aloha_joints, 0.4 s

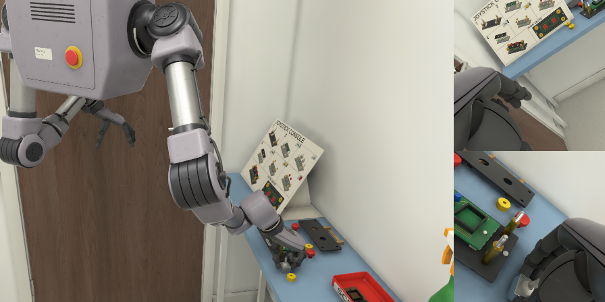R joints -40 27 95 -22 -42 88, 207 -496 824, 0 0 -100, 61 -79 0, 23, tips 15 26 125, 22 63 126, 5 64 126, -11 40 66, -27 37 59. L joints -17 -2 139 25 -94 -39, 320 189 1019, 0 0 -100, -70 72 0, 96, tips 15 12 123, 26 -105 124, 5 -106 125, -16 -106 122, -40 -102 103. Torso joints 615. Base. Camera -721 -684 1484, 87 37 -34, 41 -91 6
[-0.303, -0.028, 2.430, 0.431, -1.645, -0.674, 1.00, 0.015, 0.012, 0.123, 0.026, -0.105, 0.124, 0.005, -0.106, 0.125, -0.016, -0.106, 0.122, -0.040, -0.102, 0.103, -0.696, 0.474, 1.656, -0.387, -0.734, 1.535, 0.24, 0.015, 0.026, 0.125, 0.022, 0.063, 0.126, 0.005, 0.064, 0.126, -0.011, 0.040, 0.066, -0.027, 0.037, 0.059, 0.615, 0.000, 0.000, 0.000]

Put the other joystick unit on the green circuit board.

[-0.303, -0.029, 2.430, 0.431, -1.645, -0.674, 1.00, 0.015, 0.012, 0.123, 0.026, -0.105, 0.124, 0.005, -0.106, 0.125, -0.016, -0.106, 0.122, -0.040, -0.102, 0.103, -0.701, 0.478, 1.664, -0.384, -0.739, 1.537, 0.07, 0.017, 0.044, 0.120, 0.021, 0.055, 0.123, 0.005, 0.059, 0.122, -0.011, 0.040, 0.062, -0.027, 0.037, 0.056, 0.615, 0.000, 0.000, 0.000]
